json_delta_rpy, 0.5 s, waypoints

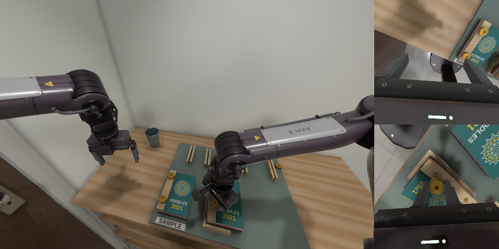R 355 -136 136, 0 0 -100, 88 47 0, 29. L 481 199 263, 0 0 -100, 0 -100 0, 110. Base. Camera 143 -9 659, 80 -9 -60, -11 -99 0

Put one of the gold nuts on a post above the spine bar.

{"right": {"position": {"x": -2.9, "y": 8.2, "z": -21.4}, "grip": 0.22}, "left": {"position": {"x": 0.2, "y": 0.5, "z": -0.2}}, "base": {"forward": -0.2, "left": -0.1, "turn_left": 0.0}}
